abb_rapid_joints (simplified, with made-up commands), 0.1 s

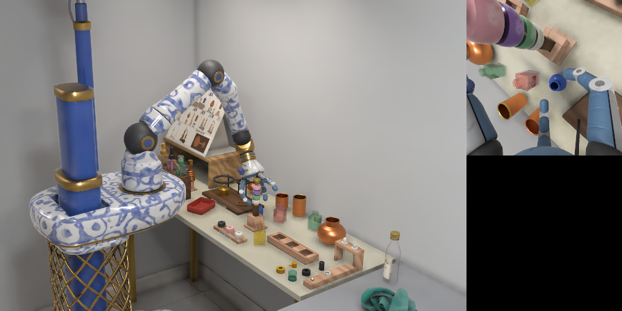R joints 1 49 10 104 -57 46 -37, 516 -74 88, 1 -50 -87, 0 87 -50, 115, tips 0 -111 126, 37 21 147, -37 21 147. Torso joints 495. Base. Camera -832 -1779 996, 55 77 -32, 82 -58 1
MoveAbsJ [1.2,49.1,9.6,104.3,-56.6,46.0,-37.3], v10, fine, tool0;
g_MoveTo 115.4;
Set_thumb [0.0,-111.4,126.1];
Set_index [37.2,21.2,146.6];
Set_middle [-37.2,21.3,146.6];
Set_torso [495.3];
Set_base [0.0,0.0,0.0];

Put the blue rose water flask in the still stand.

MoveAbsJ [0.6,51.3,8.9,103.6,-58.0,44.8,-35.6], v100, fine, tool0;
g_MoveTo 116.2;
Set_thumb [0.0,-111.8,126.4];
Set_index [37.8,21.0,146.7];
Set_middle [-37.1,21.7,147.1];
Set_base [-0.1,0.1,0.0];
